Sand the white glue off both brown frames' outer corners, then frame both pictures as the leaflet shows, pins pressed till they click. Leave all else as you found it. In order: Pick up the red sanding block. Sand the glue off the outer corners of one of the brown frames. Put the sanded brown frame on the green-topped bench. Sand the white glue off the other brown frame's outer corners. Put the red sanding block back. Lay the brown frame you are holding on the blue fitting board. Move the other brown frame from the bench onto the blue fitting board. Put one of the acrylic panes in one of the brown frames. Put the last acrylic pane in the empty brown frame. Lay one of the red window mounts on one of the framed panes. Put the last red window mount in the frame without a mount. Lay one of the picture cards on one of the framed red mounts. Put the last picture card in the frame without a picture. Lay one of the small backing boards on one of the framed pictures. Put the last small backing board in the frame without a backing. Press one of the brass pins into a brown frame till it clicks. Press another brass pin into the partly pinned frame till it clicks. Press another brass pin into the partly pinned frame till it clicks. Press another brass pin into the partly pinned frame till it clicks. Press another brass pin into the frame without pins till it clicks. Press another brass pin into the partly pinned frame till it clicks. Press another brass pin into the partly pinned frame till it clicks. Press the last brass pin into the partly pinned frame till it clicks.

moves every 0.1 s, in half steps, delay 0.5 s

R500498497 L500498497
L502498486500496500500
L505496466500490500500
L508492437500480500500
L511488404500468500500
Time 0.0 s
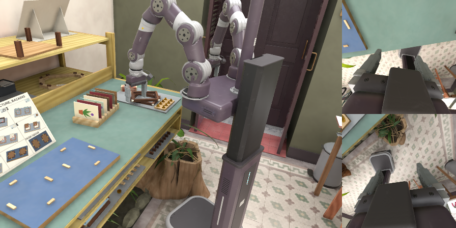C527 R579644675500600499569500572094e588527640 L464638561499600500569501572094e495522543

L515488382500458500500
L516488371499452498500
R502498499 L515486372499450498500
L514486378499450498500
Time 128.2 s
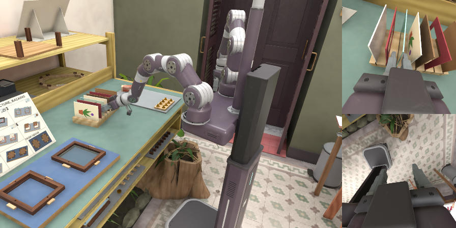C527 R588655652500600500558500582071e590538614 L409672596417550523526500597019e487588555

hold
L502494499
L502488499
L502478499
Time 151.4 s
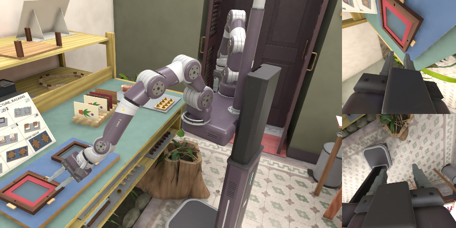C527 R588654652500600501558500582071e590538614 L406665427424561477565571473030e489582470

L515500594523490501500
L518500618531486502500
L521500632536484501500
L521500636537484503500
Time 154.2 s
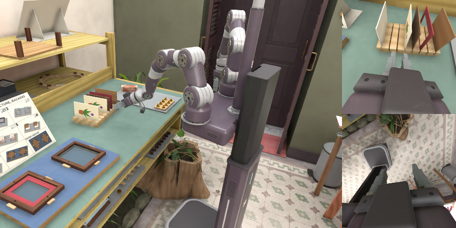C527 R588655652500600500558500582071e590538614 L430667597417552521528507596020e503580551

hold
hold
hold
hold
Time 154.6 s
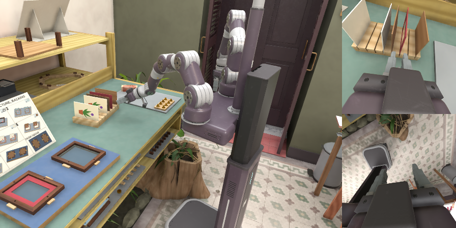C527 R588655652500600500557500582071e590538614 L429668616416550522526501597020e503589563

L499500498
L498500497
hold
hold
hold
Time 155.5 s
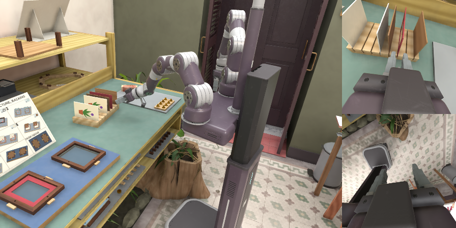C527 R588655652500600500558500582071e590538614 L428669618416550523527500596020e502591564

L459510508
L474506505
L488502501
hold
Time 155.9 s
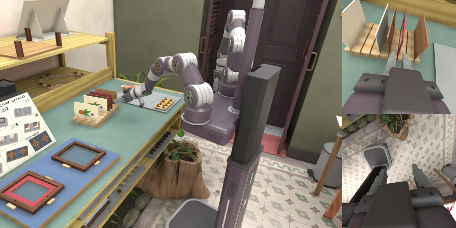C527 R588655652500600500558500582071e590538614 L424670619416550523526500596020e501593564

Re498498501 Le504510495
L500498497
hold
L500498497500500500480
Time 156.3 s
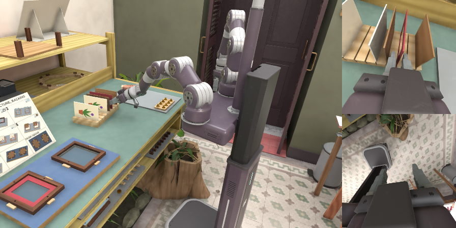C527 R588655652500600500557500582071e590538614 L416672621416550522526500597020e496599565

L500498497
hold
hold
hold
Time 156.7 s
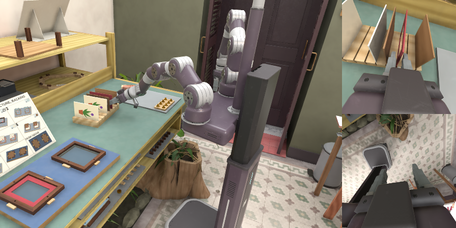C527 R588655652500600500558500582071e590538614 L416672621416550522526500597020e496600565

hold
L500492497
L500486497
L502478496
L506470495
L526464491
L548460484
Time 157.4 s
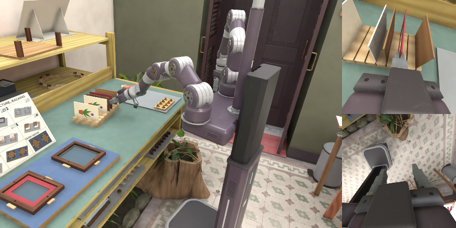C527 R588655652500600500558500582071e590538615 L415672621416550522526500597002e496600565

L579460476
L603464468
L618466465
L619468462497500500500
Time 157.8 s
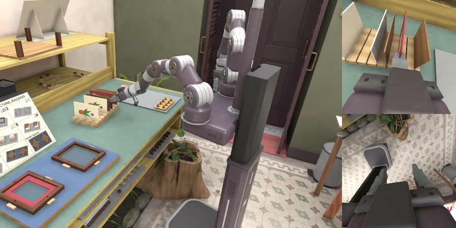C527 R588655652500600500558500582071e590538615 L416668621416550522526500597002e497596564

L606472451493502500500
L588476437487504500500
L553482413477508499500
L522486392466514498500
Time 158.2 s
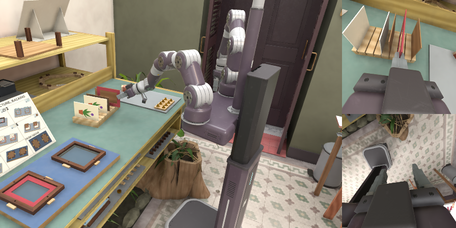C527 R588655652500600500558500582071e590538615 L432660617417550523526499596002e506583561

L497490375460518497500
L481490367455520496500
L471490364452522499500e480454440
Re501502494 L468490367452522499500e470452453
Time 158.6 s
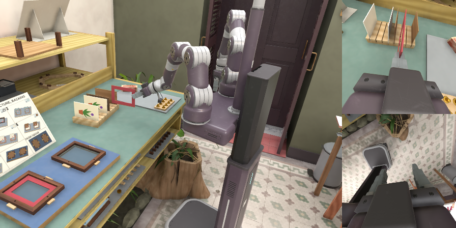C527 R588655652500600500558500582071e590538615 L455655607417551523529504596002e519571555

Re500508490 L464490367450522497500e463454457
Re501506492 L457492368449522498500e464464452
L449488368449524498500
L447490372449524498500
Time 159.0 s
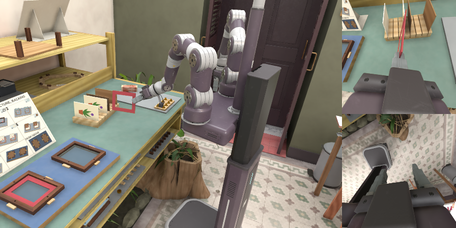C527 R588655652500600500557500582071e590538615 L456652582421558519542529586002e519559541

L443490376449524498500
L438490376446524498500
L431490380446524498500
L427492385449524498500
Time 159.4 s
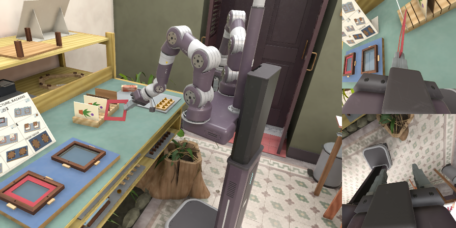C527 R588655652500600500558500582071e590539614 L448650554424565510556555562002e513550530

L424492387452522499500
L423496393456520501500
L433506410466514501500
L451516434478508501500
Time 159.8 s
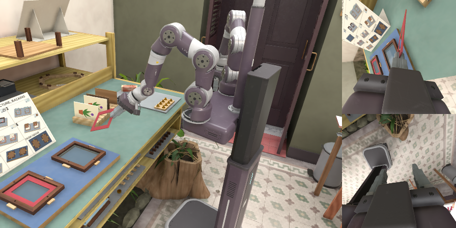C527 R588655652500600500558500582071e590539614 L436648527427568499566571525002e506547519

L471518461488506501500
L490518483
hold
L502502499
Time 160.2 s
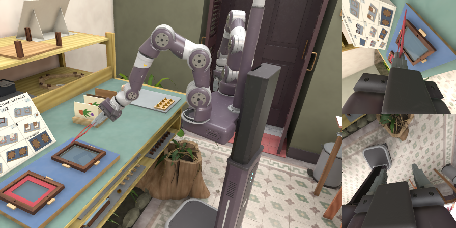C527 R588655652500600500558500582071e590539614 L420647504427567488568572488002e496549509

hold
hold
L500512500498498501500
L500526500
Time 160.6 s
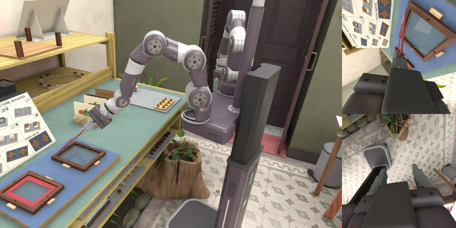C527 R588654652500600500558500582071e590539614 L413651494426565484567571477002e490554505

L501524502498500501500
L500514500498500501500
L500508493
L497502490
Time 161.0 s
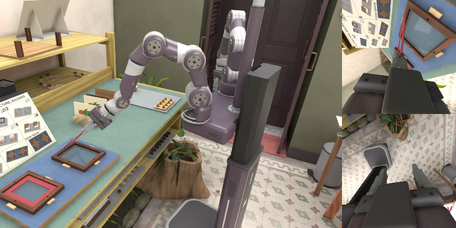C527 R588655652500600500558500582071e590539614 L412652494426565484567571477002e489554505

L499502496497500502500
L501506502491500504500
L502510506489498506500
L501510504491498504500
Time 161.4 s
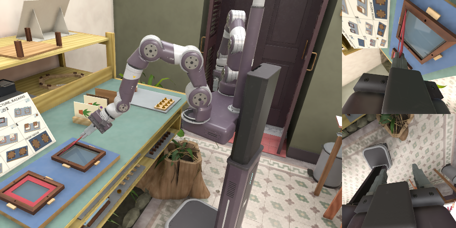C527 R588655652500600500558500582071e590539614 L412657494425564483567571477002e486558506

L498506504494500502500
L496502501
hold
hold
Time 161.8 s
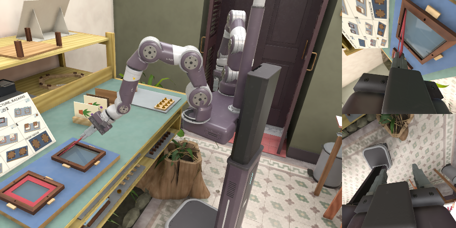C527 R589655652500600500558500582071e590539614 L412658494424562481565571474002e485560506

hold
L499502498499498498528
hold
hold
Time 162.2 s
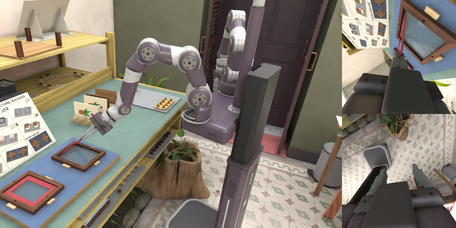C527 R588655652500600500558500582071e590539614 L412659495423561479564571472002e484561508

hold
L506504498
L514518495
L521532492
L524540492
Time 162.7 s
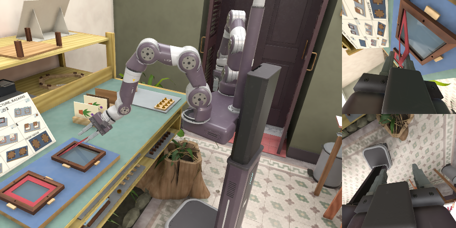C527 R588655652500600500558500582071e590539614 L411660495424561478565571472030e483562508

L521544492
L520546493
L518538494
L523526491
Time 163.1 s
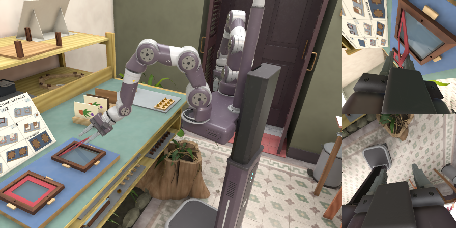C527 R588655652500600500558500582071e590539614 L413661495424561478565571472030e483563508

L524514489
L524506489
L521498492
L523498491
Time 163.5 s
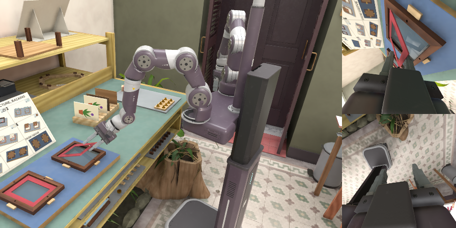C527 R588654652500600500558500582071e590539614 L417671493424561478565571472030e480570506

L530490487
L537476483
L540462480
L537454483
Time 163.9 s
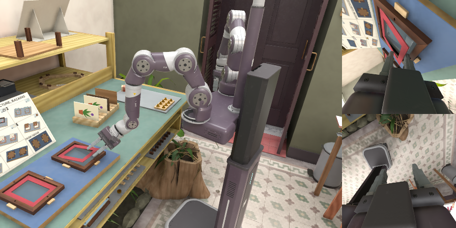C527 R588654652500600500558500582071e590539614 L421675492424561478565571472030e479573505

L528460487
L514480495
L502496499
hold
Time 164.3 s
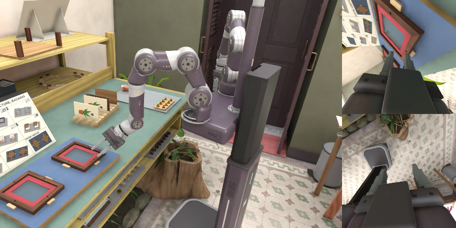C527 R588655652500600500558500582071e590539614 L427673489424561478565571472030e482570502

hold
L502498519508496501489
L501500544520492503500
L498502578534486502500
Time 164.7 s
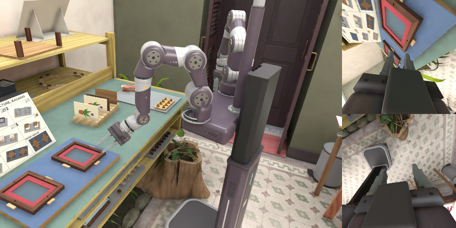C527 R589655652500600500558500582071e590539614 L433666486424561478565571472030e488563500

L496502605547480503500
L496502622555476504500
L497502630558474504500
L495502634560474503500
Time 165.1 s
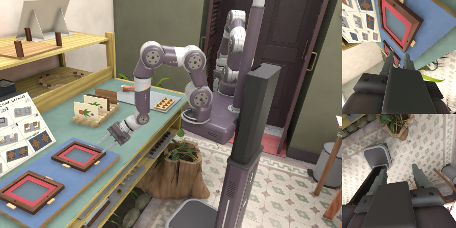C527 R588654652500600500558500582071e590539614 L433666488424561479565572474028e488563502

L495502634560474503500
L493500635560474503500
L493500632561476505500
L493500632561476505500
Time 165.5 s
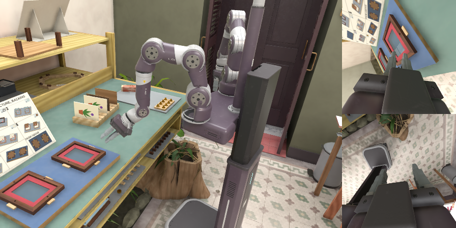C527 R588655652500600501558500582071e590539614 L432666509425565488564576508019e488562514

L495498634562474504500
L493498635562474504500
L493498632560476503500
L493498632555478504500
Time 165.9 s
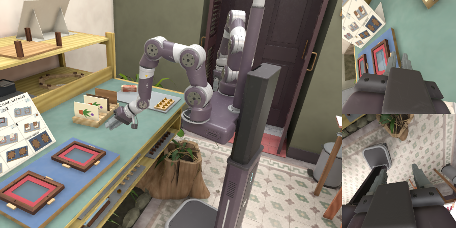C527 R588655652500600501558500582071e590539614 L431667538424565501556565552019e491563530

L491498626548482504500
L484502606534488502500
L479506585521492502500
L478506554
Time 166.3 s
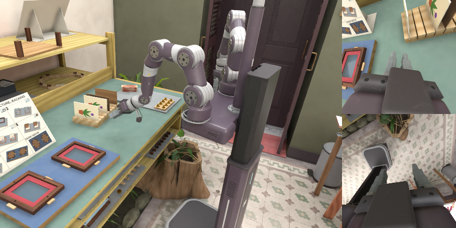C527 R588655652500600500558500582071e590539614 L430667567421559514541535584019e495569543

L481506524
L486502505
hold
hold
